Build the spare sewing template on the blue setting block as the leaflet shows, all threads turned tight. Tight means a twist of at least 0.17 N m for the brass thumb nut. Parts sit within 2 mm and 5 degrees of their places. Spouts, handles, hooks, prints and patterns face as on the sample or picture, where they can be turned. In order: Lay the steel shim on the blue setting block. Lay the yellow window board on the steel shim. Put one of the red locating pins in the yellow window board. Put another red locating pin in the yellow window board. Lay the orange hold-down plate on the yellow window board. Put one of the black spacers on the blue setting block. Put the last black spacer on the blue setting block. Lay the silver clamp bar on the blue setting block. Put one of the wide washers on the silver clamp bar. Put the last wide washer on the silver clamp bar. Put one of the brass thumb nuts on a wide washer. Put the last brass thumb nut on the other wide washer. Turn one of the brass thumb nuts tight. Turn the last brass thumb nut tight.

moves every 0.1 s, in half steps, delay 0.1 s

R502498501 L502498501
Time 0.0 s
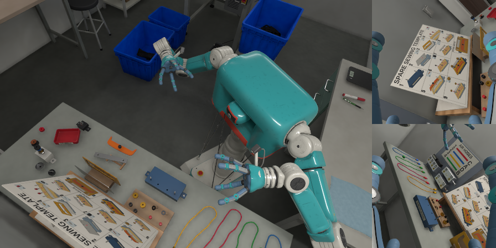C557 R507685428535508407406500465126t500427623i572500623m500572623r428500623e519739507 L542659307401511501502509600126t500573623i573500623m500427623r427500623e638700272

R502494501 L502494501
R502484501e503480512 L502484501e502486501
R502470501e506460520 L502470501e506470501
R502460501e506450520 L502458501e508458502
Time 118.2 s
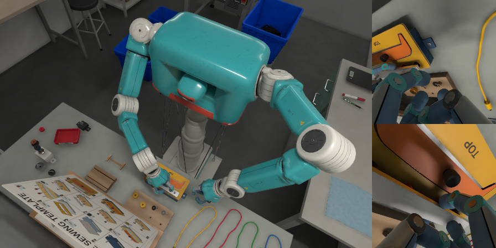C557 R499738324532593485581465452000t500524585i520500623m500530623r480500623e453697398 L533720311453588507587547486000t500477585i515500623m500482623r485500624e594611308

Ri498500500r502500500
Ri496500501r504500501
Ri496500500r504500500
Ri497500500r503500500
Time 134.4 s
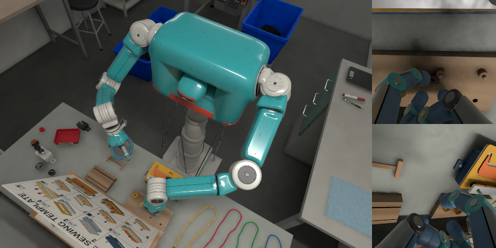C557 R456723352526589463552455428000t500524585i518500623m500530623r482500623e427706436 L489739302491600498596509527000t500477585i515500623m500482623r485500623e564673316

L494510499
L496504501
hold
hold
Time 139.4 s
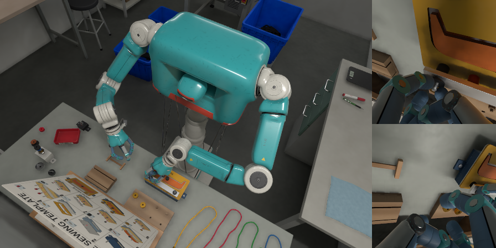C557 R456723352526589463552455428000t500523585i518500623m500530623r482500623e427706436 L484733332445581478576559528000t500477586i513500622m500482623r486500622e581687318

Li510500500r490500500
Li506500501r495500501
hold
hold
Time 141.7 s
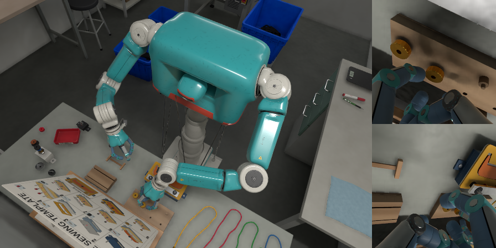C557 R456723352526589463552455428000t500524585i518500623m500530623r482500623e427706436 L480736307459586471570551551000t500477585i522500623m500482623r478500624e574683317

L492514499
L492514496502500499500
L495512496
L495508496
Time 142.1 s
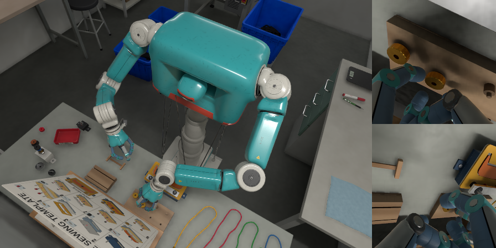C557 R456723352526589463552455428000t500524585i518500623m500530623r482500623e427706436 L479740305459587471570550551000t500477585i522500623m500482623r478500624e572684319

L497504500
hold
hold
hold
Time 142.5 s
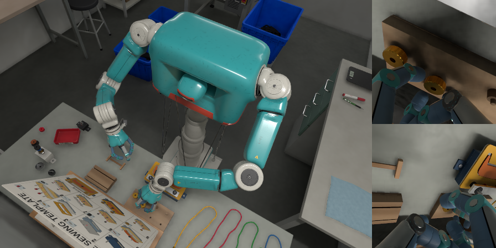C557 R456723352526589463552455428000t500524585i518500623m500530623r482500623e427706436 L478741305459587471570550551000t500477585i522500623m500482623r478500624e572684319

Li491500500r509500500
Li491500501r509500501
Li491500501r509500501
Li491500500r510500499
Li490500499r512500498
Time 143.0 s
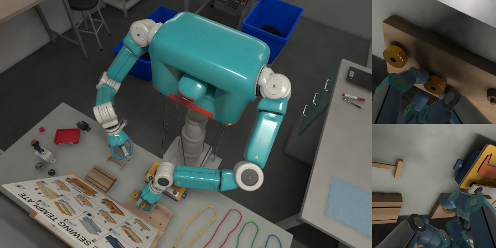C557 R456723352526589463552455428000t500524585i518500623m500530623r482500623e427706436 L478741305459587471570550551000t500477585i517500626m500482623r483500626e572684319

Li487500497r514500496
Li487500496r514500495
hold
hold
L502492503
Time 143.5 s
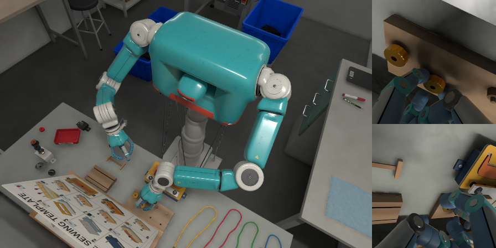C557 R456723352526589463552455428000t500524585i518500623m500530623r482500623e427706436 L478741305459586471570550551000t500477585i516500628m500482623r484500627e572684319

L506480505
L524468512
L546460519498500501500
L569460524e565490477
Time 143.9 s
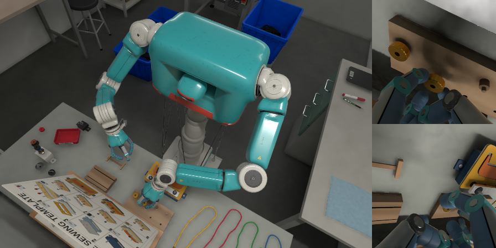C557 R456723352526589463552455428000t500524585i518500623m500530623r482500623e427706436 L483735308459586471570550551000t500477585i517500628m500482623r484500627e577683316

L583462529e575490480
L587464531e578490485
L584464530e576490489
L577468528e570490494
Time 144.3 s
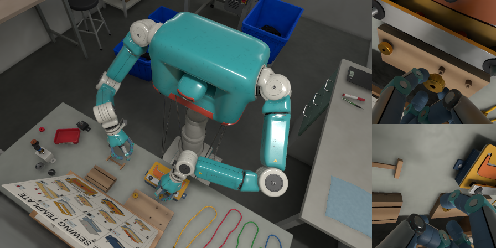C557 R456723352526589463552455428000t500523585i518500623m500530623r482500623e427706436 L501728314459586470570551551000t500477585i517500628m500482623r484500627e594680313

L566476523e560490498
L541494515500500500500e538496502
L519510509e518506504
L505510504e505506504
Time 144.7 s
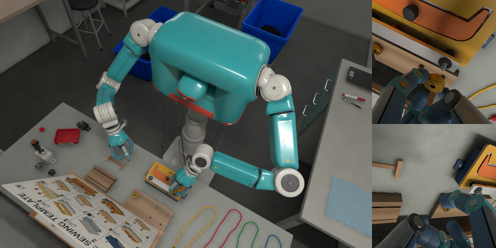C557 R456723352526589463552455428000t500524585i518500623m500530623r482500623e427706436 L511726317459586470569551551000t500477585i517500628m500482623r484500627e603680313

Le501502502
hold
hold
hold
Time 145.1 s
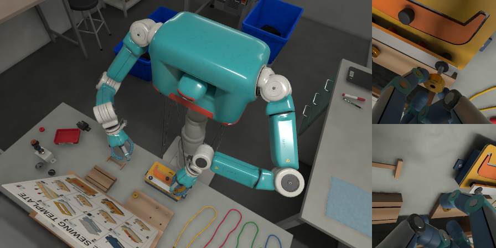C557 R456723352526589463552455428000t500524585i518500623m500530623r482500623e427706436 L511727317459586470570551551000t500477585i517500628m500482623r484500627e603680313

L501500502501500502500
L503504500502500503500
L503506500
L501508502
L500508503
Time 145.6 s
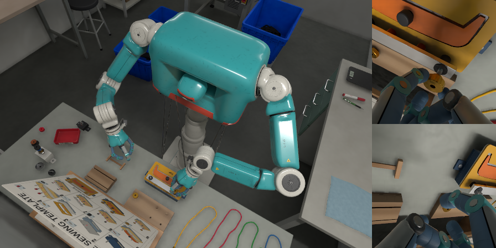C557 R456723352526589463552455428000t500524585i518500623m500530623r482500623e427706436 L511728317457586471569551551000t500477585i517500628m500482623r484500627e604681314

L500508500
L500506500
hold
hold
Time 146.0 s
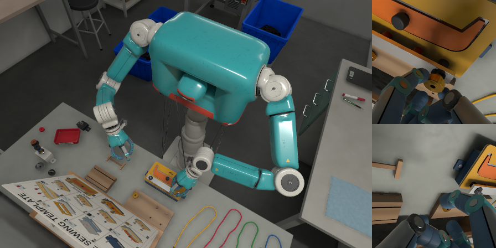C557 R456723352526589463552455428000t500524585i518500623m500530623r482500623e427706436 L511730317457586471569551551000t500477585i517500628m500482623r484500627e604682314

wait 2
Li508500500r491500500
Li509500500
hold
L501498502i507500499r493500499
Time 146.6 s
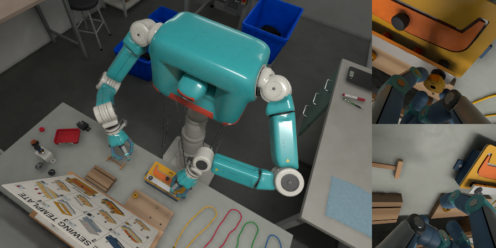C557 R456723352526589463552455428000t500524585i518500623m500530623r482500623e427706436 L511731317457586471569551551000t500477585i522500628m500482623r478500627e604682314

L501498502i502500498r498500498
Lr500500498
Li498500497r502500497
hold
hold
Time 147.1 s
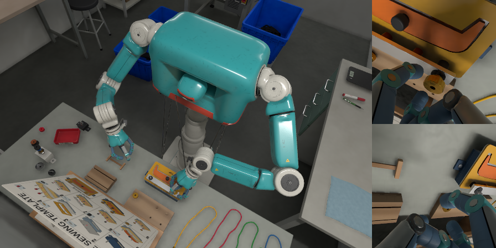C557 R456723352526589463552455428000t500523585i518500623m500530623r482500623e427706436 L511731317457586471569551551000t500477585i523500624m500482623r477500624e604682314

R504500492500504500500 L505488504i500500499
R508502484500510500500 L507478507502498499500
R514506472501518502500e525512477 L506478505508492497500
R519510461501522502500 L501482502514486492500
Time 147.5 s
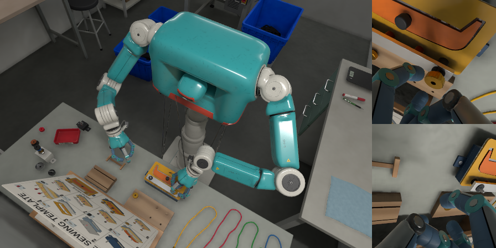C557 R458724349523589461547455424000t500524585i518500623m500530623r482500623e430707433 L512728318459587472568549554000t500477585i523500623m500482623r477500623e604681314

R523512454500526503500 L499486498519480489500
R525514452498528501500 L496490498521478488500
R525514452498530501500 L496492498521476488500
R525514452500530500500 L496494498519476486500
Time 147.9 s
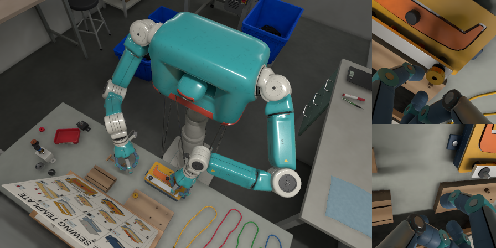C557 R462727338514589457531455416000t500524585i518500623m500530623r482500623e437708425 L512726318470594480562534571000t500477585i523500623m500482623r477500623e598680313

R524514451498528501500 L495494496519476486500
R524514451497528500500 L495494496518476484500
R523516454497528500500 L495492496515474484500
R520518456496528501500 L496494498515474484500e466492497
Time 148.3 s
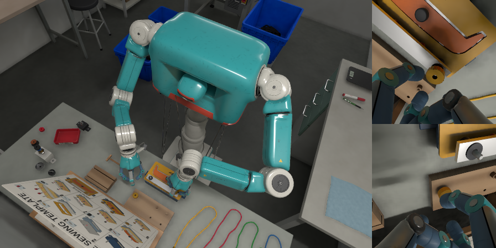C557 R467731327504589454513454412000t500524585i518500623m500530623r482500623e446709417 L511725317484598489550517585000t500477585i523500623m500482623r477500623e591679312

R516524461496528501500 L495494496515476484500
R511526467494526499500 L495494496513476483500
R506522478494518499500 L494494499511480487500
R502518489497512500500 L497496500506486491500
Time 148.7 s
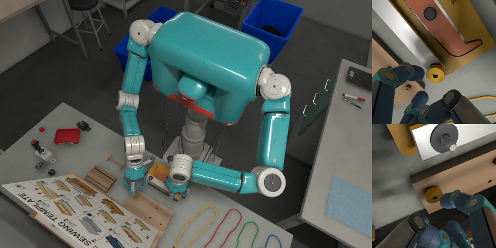C557 R469737320496587451497451413000t500524585i518500623m500530623r482500623e453709413 L510725316496600498535503593000t500477585i523500623m500482623r477500623e584678312

R502508496 L500496500504494495500
R502500499500502500500
hold
hold
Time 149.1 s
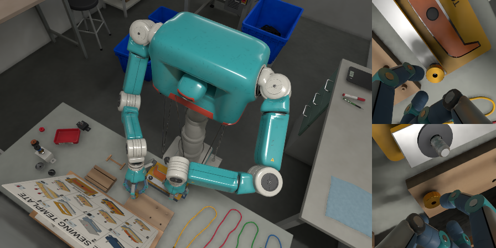C557 R469738319494587451494451413000t500524585i518500623m500530623r482500623e454709413 L510724316499600500533501594000t500477585i523500623m500482623r477500623e583678313

Ri504500500m500491500r497500500
Rm500489500
Rm500490500r497500500
hold
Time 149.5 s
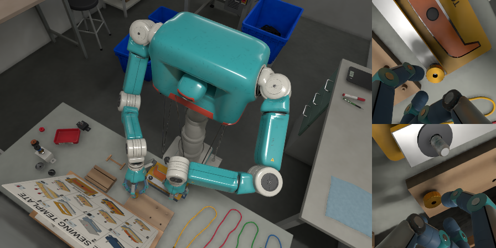C557 R469738319495587451494451413000t500524585i521500623m500521623r479500623e454709413 L510724316499600500533501594000t500477585i523500623m500482623r477500623e583678313

hold
hold
hold
hold
hold
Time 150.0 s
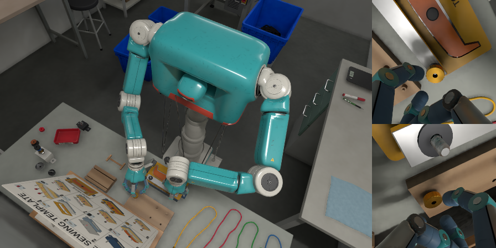C557 R469738319495587451494451413000t500524585i522500623m500519623r479500623e454709413 L510724316499600500533501594000t500477585i523500623m500482623r477500623e583678313

R499504498
R498512494
R499514491
R499514491
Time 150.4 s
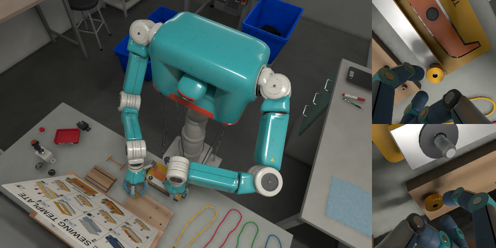C557 R469741318494587451494451413000t500524585i522500623m500519623r479500623e454709412 L510724316499600500533501594000t500477585i523500623m500482623r477500623e583678313

R500512493
R501510494
hold
hold
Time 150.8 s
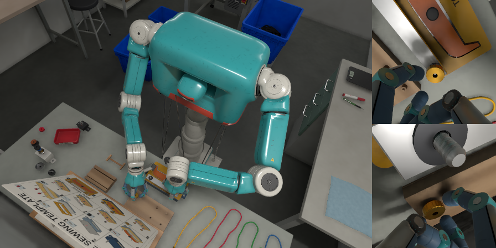C557 R469743316494587451494451413000t500524585i522500623m500519623r479500623e455709412 L510724316499600500533501594000t500477585i523500623m500482623r477500623e583678313

hold
hold
Ri492500500r509500500
Ri491500501r509500501
Ri491500500r509500500
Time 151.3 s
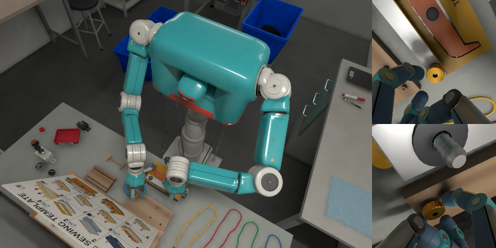C557 R469743316495587451494451413000t500523585i518500624m500519623r483500624e455709412 L510724316499600500533501594000t500477585i523500623m500482623r477500623e583678313

Ri491500500r509500500
Ri491500500r509500500
hold
Ri488500497r512500497
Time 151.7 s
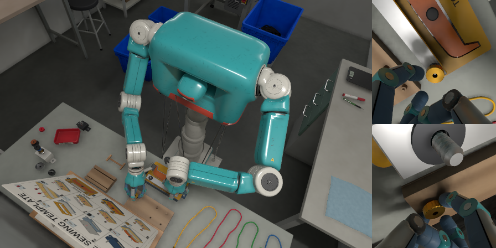C557 R469743316495587451494451413000t500524585i517500627m500519623r483500627e455709412 L510724316499600500533501594000t500477585i523500623m500482623r477500623e583678313

hold
hold
hold
hold
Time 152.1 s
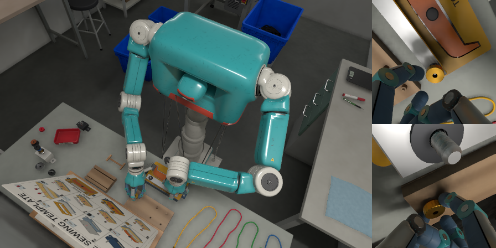C557 R469743316495587451494450413000t500524585i517500628m500519623r484500628e455709412 L510724316499600500533501594000t500477585i523500623m500482623r477500623e583678313

R501494504
R505482506
R516466518500498500500
R530452535500496500500
R543448553500494500500
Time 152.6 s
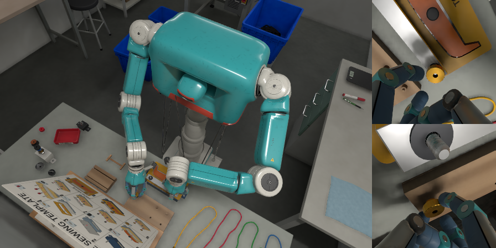C557 R471738319495587451495451413000t500524585i516500628m500519623r483500628e455710413 L510725316499600500533501594000t500477585i523500623m500482623r477500623e583678313

R549450561500492500500
R548454559500492500500
R541464549501494502500
R528486532500496500500
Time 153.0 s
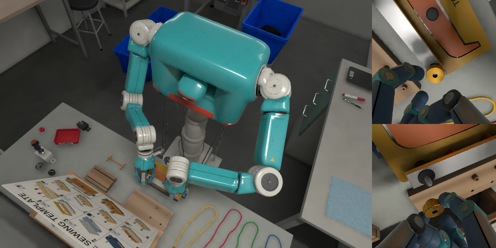C557 R481728331498587451500451413000t500524585i516500628m500519623r483500628e457712418 L510724316499600500533501594000t500477585i523500623m500482623r477500623e583678313

R513506515500498500500
R504508505500498500500
hold
R501498502
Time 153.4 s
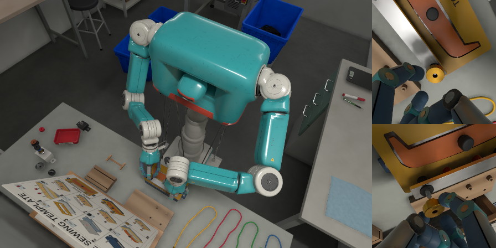C557 R483729334498587451501451413000t500523585i516500628m500519623r483500628e457713419 L510724316499600500533501594000t500477585i523500623m500482623r477500623e583678313

hold
hold
R503500500501500502500
R503504500501500504500
R503506500
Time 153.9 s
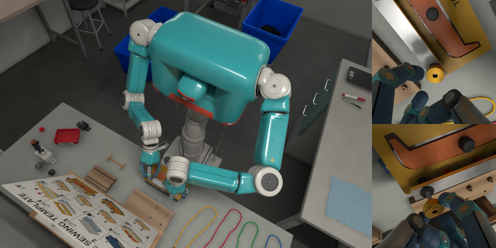C557 R484729334497587451502451413000t500524585i516500628m500519623r483500628e457713419 L510724316499600500533501594000t500477585i523500623m500482623r477500623e583678313

R501508502501500502500
R501510502
R501510502
hold
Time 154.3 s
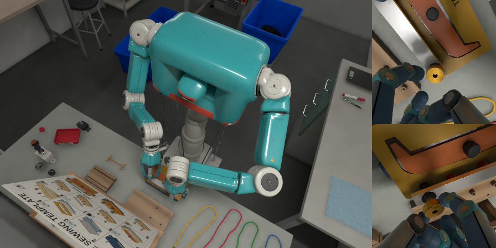C557 R484732334497588452503452412000t500524585i516500628m500519623r483500628e457714420 L510724316499600500533501594000t500477585i523500623m500482623r477500623e583678313

R501500502
hold
hold
Ri493500497r508500497
Ri509500500r491500500
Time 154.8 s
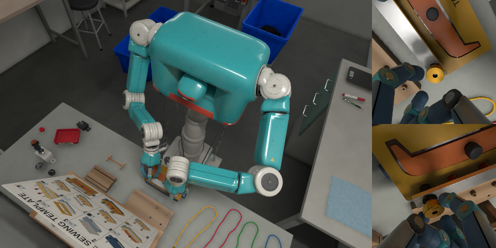C557 R484732334497587452503452412000t500523585i516500628m500519623r483500628e457714420 L510724316499600500533501594000t500477585i523500623m500482623r477500623e583678313

hold
Ri509500499r491500499
Ri507500499
Ri502500498r498500498
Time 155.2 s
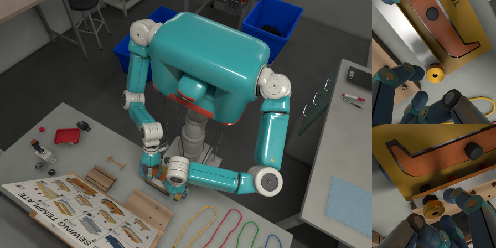C557 R484732334497588452503452412000t500524585i525500627m500519623r475500627e457714420 L510724316499600500533501594000t500477585i523500623m500482623r477500623e583678313

Ri499500497r501500497
Ri497500497r502500497
Rr502500497
hold
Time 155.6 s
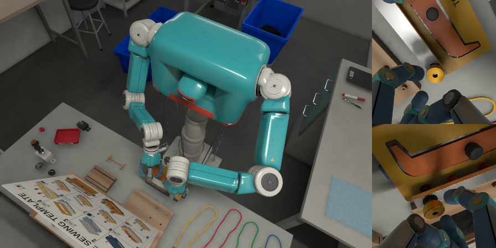C557 R484732334497588452503452412000t500524585i523500623m500519623r477500623e457714420 L510724316499600500533501594000t500477585i523500623m500482623r477500623e583678313

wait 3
R500488507t500491516i497500500m500501500r504500500 Lt500509516i496500500r504500500
R500478510t500464534i503500500m500507500r497500500 Lt500536534i503500500m500492500r497500500
R500476507511496502500t500456534i504500500 Lt500543533
R500480500522490504500t500464521m500506500 Lt500536520
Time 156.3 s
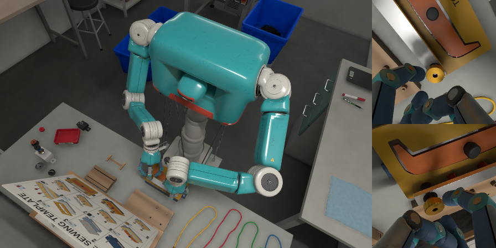C557 R484730335497588453503453412004t500504609i523500623m500521623r477500623e457713418 L510724316499600500533501594004t500496610i523500623m500479623r477500623e583678313

R501484494528486504500t500479508 Lt500521508m500497500
R500488493531486505500
R500490493532486504500
R501490492532484504500t500498500 Lt500502500
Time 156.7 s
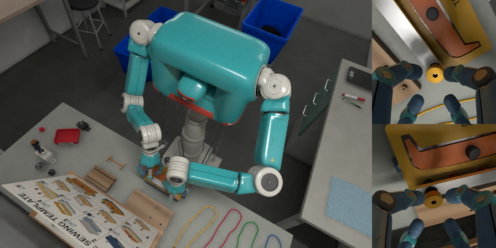C557 R483727334497596472513473405037t500475623i526500623m500526623r474500623e458706407 L510724316499600500533501594037t500525623i526500623m500474623r474500623e583678313

R501490492533484501500
R501492492530484500500
R501494494524488500500e499466461
R500494497517484500500e483466470
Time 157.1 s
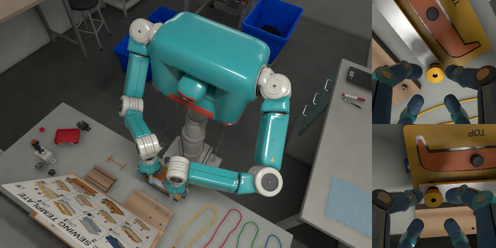C557 R484726333498600495524496403038t500474623i526500623m500526623r474500623e459698397 L510724316499600500533501594038t500526623i526500623m500474623r474500623e583678313

R500494497508448501500e450456475
R502494499503410500500e421436473
R501496502502392499500e414420471
R502498503500388497500e436428477
